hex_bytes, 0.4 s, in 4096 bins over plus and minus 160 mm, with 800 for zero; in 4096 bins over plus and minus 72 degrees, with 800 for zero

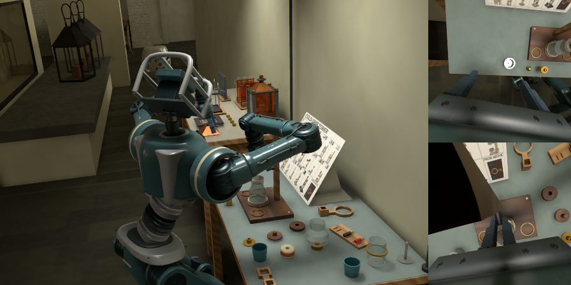R 164 724 1629, 32 94 6, 18 0 -98, 12. L -45 629 1890, 25 97 0, 0 0 -100, 92. Base. Camera 897, -2 35 94, 100 7 0

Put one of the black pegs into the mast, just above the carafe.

8017FE80680680380BC748008008008008008002A1800800800
